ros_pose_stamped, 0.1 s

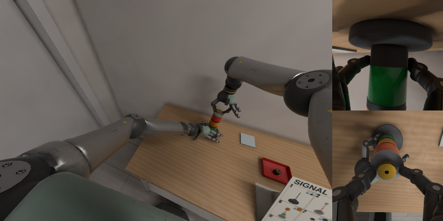R 705 -123 233, 1 0 -100, 1 -100 0, 34, tips 0 -27 145, 23 103 129, 0 25 146, -23 97 134. L 702 -120 43, 60 -58 -55, 69 72 0, 51, tips 0 37 145, 23 -90 140, 0 -32 146, -23 -78 145. Base. Camera 133 25 777, 64 21 -74, 31 -95 0
right_pose: {position: {x: 0.7049, y: -0.1234, z: 0.2331}, orientation: {x: 1.000, y: 0.006, z: 0.005, w: 0.002}}
right_gripper: {position: 0.0343}
right_thumb: {thumb_x: 0.0000, thumb_y: -0.0269, thumb_z: 0.1452}
right_index: {index_x: 0.0230, index_y: 0.1027, index_z: 0.1291}
right_middle: {middle_x: 0.0000, middle_y: 0.0250, middle_z: 0.1464}
right_ring: {ring_x: -0.0230, ring_y: 0.0974, ring_z: 0.1337}
left_pose: {position: {x: 0.7019, y: -0.1204, z: 0.0428}, orientation: {x: 0.330, y: 0.817, z: -0.175, w: 0.438}}
left_gripper: {position: 0.0512}
left_thumb: {thumb_x: 0.0000, thumb_y: 0.0372, thumb_z: 0.1449}
left_index: {index_x: 0.0230, index_y: -0.0896, index_z: 0.1397}
left_middle: {middle_x: 0.0000, middle_y: -0.0317, middle_z: 0.1462}
left_ring: {ring_x: -0.0230, ring_y: -0.0780, ring_z: 0.1449}
base: {forward: 0.0000, left: 0.0000, turn_left: 0.000}

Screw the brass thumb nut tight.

right_pose: {position: {x: 0.7043, y: -0.1237, z: 0.2333}, orientation: {x: 0.985, y: 0.175, z: 0.005, w: 0.001}}
right_gripper: {position: 0.0181}
right_thumb: {thumb_x: 0.0000, thumb_y: -0.0194, thumb_z: 0.1452}
right_index: {index_x: 0.0230, index_y: 0.1034, index_z: 0.1287}
right_middle: {middle_x: 0.0000, middle_y: 0.0173, middle_z: 0.1464}
right_ring: {ring_x: -0.0230, ring_y: 0.1016, ring_z: 0.1295}
left_pose: {position: {x: 0.7018, y: -0.1206, z: 0.0428}, orientation: {x: 0.330, y: 0.817, z: -0.175, w: 0.439}}
left_gripper: {position: 0.0363}
left_thumb: {thumb_x: 0.0000, thumb_y: 0.0168, thumb_z: 0.1401}
left_index: {index_x: 0.0230, index_y: -0.0899, index_z: 0.1397}
left_middle: {middle_x: 0.0000, middle_y: -0.0006, middle_z: 0.1361}
left_ring: {ring_x: -0.0230, ring_y: -0.0787, ring_z: 0.1450}
